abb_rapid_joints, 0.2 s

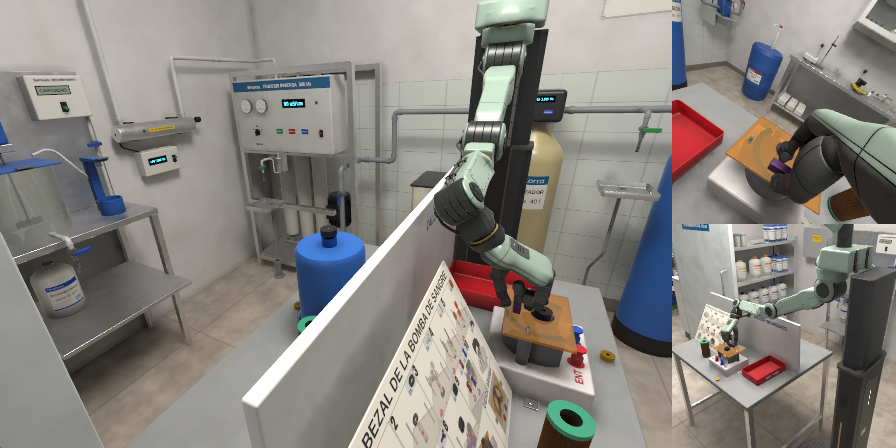R joints 0 56 31 39 -97 -89, 715 127 150, -15 2 -99, -6 100 3, 10, tips 19 35 148, 21 76 150, 8 52 88, -13 49 79. Torso joints 705. Base. Camera 1381 85 576, -80 -46 -38, -47 88 -5
MoveAbsJ [0.0,56.2,30.9,38.5,-96.8,-89.3], vmax, fine, tool0;
g_MoveTo 9.8;
Set_thumb [19.4,35.4,148.3];
Set_index [20.7,76.5,150.2];
Set_middle [8.2,52.2,88.1];
Set_ring [-13.0,48.7,78.8];
Set_torso [705.2];
Set_base [0.0,0.0,0.0];

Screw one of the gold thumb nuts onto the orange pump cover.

MoveAbsJ [0.0,56.0,31.8,38.6,-97.4,-88.9], vmax, fine, tool0;
g_MoveTo 9.6;
Set_thumb [19.4,36.2,148.0];
Set_index [20.4,76.5,150.6];
Set_middle [8.2,52.4,88.6];
Set_ring [-13.0,48.7,79.0];
